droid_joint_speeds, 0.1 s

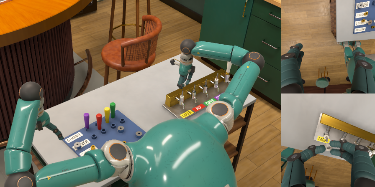R joints 116 93 -88 108 -78 86 -81, 475 -359 166, 4 -5 -100, 51 -86 7, 10, tips 0 -15 129, 12 12 131, -12 12 131. L joints 133 124 -75 123 -58 116 -56, 276 421 307, -1 -1 -100, 0 -100 1, 126, tips 0 75 145, 12 -74 147, -12 -74 147. Torso joints 414. Base. Camera -745 634 1335, 67 -41 -62, -50 -87 4

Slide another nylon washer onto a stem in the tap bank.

[-0.15, 0.24, 0.05, -0.46, -0.01, 0.05, -0.71, 1.00, 0.000, 0.000, 0.000, 0.000, 0.000, 0.000, 0.000, 0.000, 0.000, 0.00, 0.00, 0.00, 0.00, 0.00, 0.00, 0.00, 0.00, 0.000, 0.000, 0.000, 0.000, 0.000, 0.000, 0.000, 0.000, 0.000, 0.000, 0.000, 0.000, 0.00]
